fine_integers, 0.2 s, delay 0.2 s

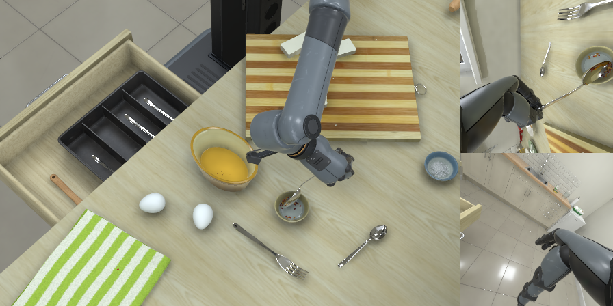R 530 -290 327, 0 0 -100, 98 -21 0, 96, tips 17 -13 122, 29 106 123, 6 107 125, -18 107 121. L 381 683 253, -73 -7 -68, -12 -96 23, 0, tips 16 -40 123, 24 -52 124, 6 -53 123, -14 -43 56. Camera 1085 1025 1576, -37 -34 -86, -67 74 0
53005,-28963,32690,-24392,-19744,-48,9600,1686,-1271,12193,2906,10597,12349,560,10700,12461,-1797,10680,12108,38116,68275,25269,27210,-3095,-11576,0,1623,-3952,12324,2393,-5203,12426,560,-5254,12322,-1358,-4302,5627

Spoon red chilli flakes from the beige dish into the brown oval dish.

52989,-28990,32692,-24399,-19736,-51,9600,1682,-1267,12195,2905,10593,12351,560,10697,12462,-1797,10676,12109,37503,66580,25250,26209,-795,-10693,0,2012,-6033,11515,2288,-3843,11793,560,-4465,11873,-1347,-4306,5621
